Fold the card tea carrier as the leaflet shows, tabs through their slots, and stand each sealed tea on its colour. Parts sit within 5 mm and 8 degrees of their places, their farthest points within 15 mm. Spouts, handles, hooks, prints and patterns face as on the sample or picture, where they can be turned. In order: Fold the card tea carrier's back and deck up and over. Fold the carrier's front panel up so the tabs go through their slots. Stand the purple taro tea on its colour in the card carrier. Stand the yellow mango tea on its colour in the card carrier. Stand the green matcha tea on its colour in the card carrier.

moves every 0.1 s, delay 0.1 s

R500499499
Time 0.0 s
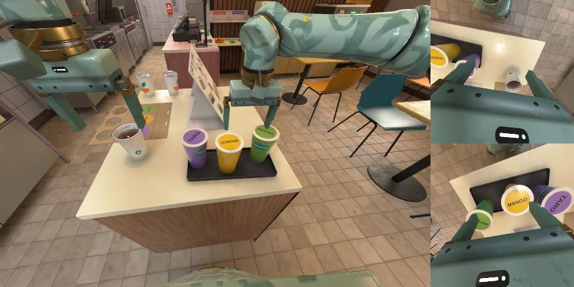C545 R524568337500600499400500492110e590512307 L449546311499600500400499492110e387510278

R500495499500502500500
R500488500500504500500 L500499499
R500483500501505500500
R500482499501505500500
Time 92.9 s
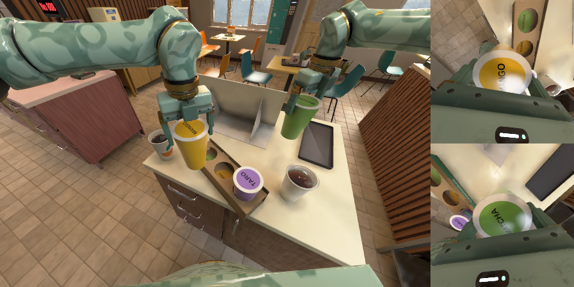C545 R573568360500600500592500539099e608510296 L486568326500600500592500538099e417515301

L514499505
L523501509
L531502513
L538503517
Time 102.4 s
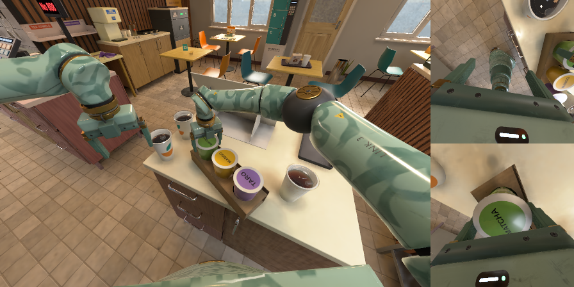C545 R492614360500600500592500539099e547539316 L439579325500600500592500538110e382522278

R500500499500500500511
hold
hold
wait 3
R501491499
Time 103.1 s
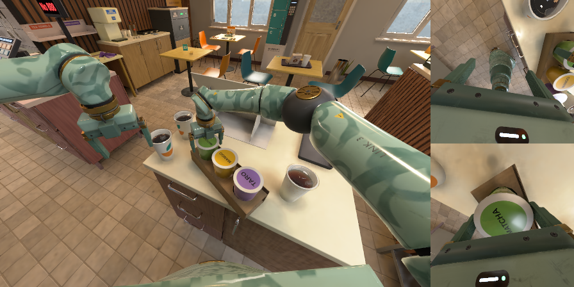C545 R492614360500600500592500539110e547539316 L439579325500600500592500538110e382522278

R501482499
R500473499
R501466499
R507459497
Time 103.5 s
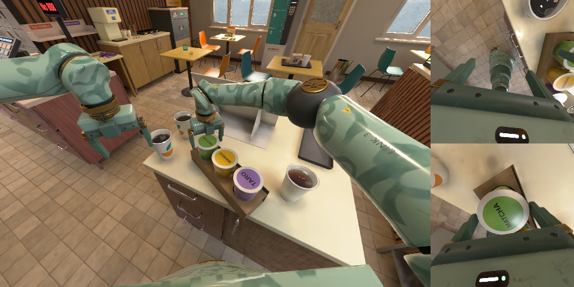C545 R492607359500600500592500540110e548535316 L439579325500600500592500538110e382522278

R516458494
R531466489
R546476484
R555483481
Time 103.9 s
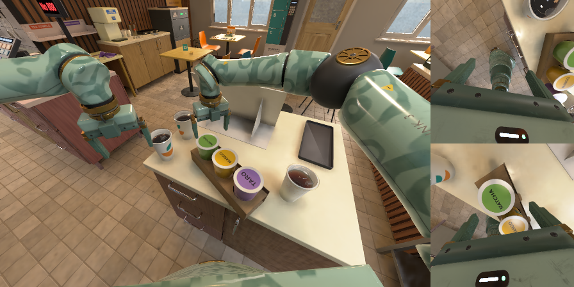C545 R500591357500600501592500540110e559523316 L439579325500600500592500538110e382522278

R558486481
R559487480
R558487479
R559487480
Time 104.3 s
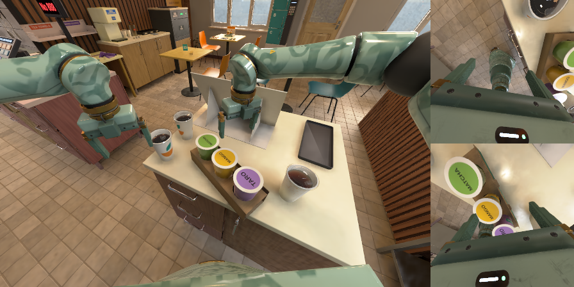C545 R523584350499600501592500540110e584516311 L439579325500600500592500538110e382522278

R558488480
R552489482
R544491484
R533493488
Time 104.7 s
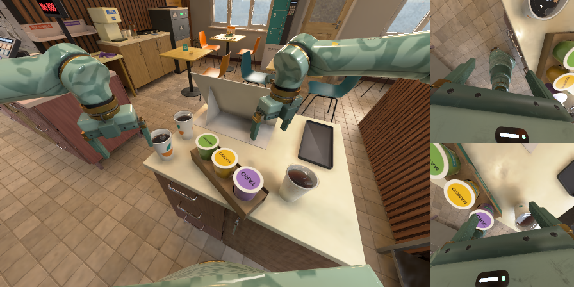C545 R547579342499600501592500540110e606513299 L439579325500600500592500538110e382522278

R522495492
R512498496
hold
hold
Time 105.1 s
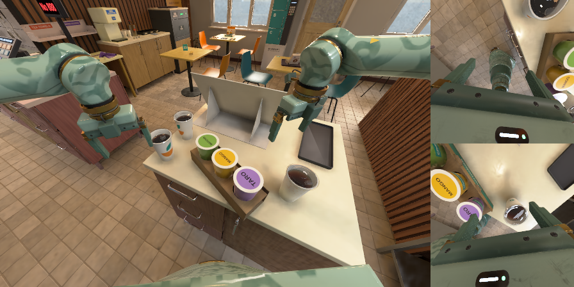C545 R558576338499600501592500540110e614513293 L439579325500600500592500538110e382522278

hold
hold
hold
hold
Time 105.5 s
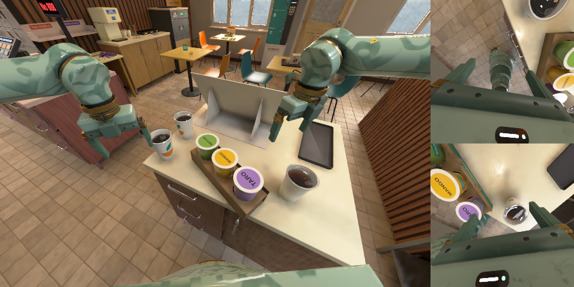C545 R558576338500600500592500540110e614513293 L439579325500600500592500538110e382522278

R500499500
hold
hold
hold
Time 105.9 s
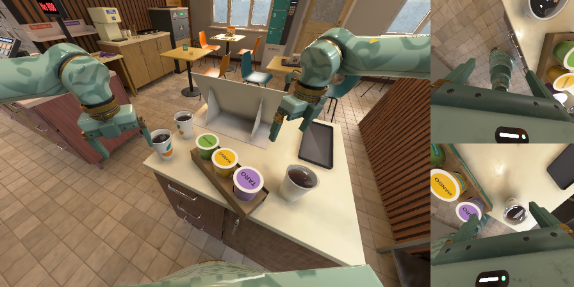C545 R558576338500600500592500540110e614513293 L439579325500600500592500538110e382522278

hold
hold
hold
hold
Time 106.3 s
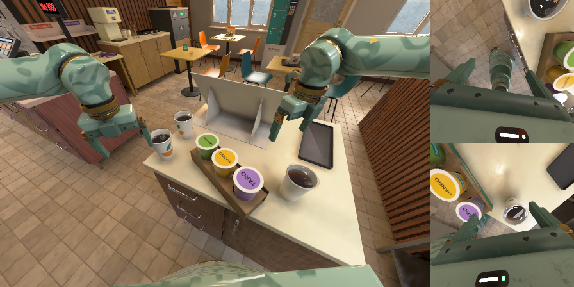C545 R558576338500600500592500540110e614513293 L439579325500600500592500538110e382522278

done
